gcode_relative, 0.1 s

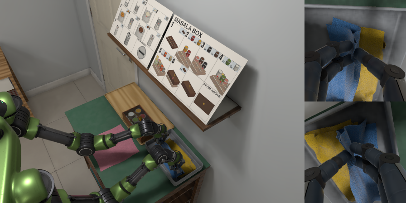R 719 -227 72, 20 0 -98, -94 27 -20, 0, tips 0 -13 146, 12 1 147, -12 1 147. L 756 -37 74, 20 0 -98, 98 -5 20, 0, tips 0 6 146, 12 -12 146, -12 -7 147. Base. Camera 226 -738 1343, 38 58 -72, 84 -55 0

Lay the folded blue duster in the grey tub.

T1 G91 G1 X4.1 Y-0.2 Z-4.2 A-0.2 B-0.4 C-0.3 S0.5
T2 G91 G1 X4.3 Y-0.9 Z-4.2 A0.1 B-0.3 C-0.1 S0.0
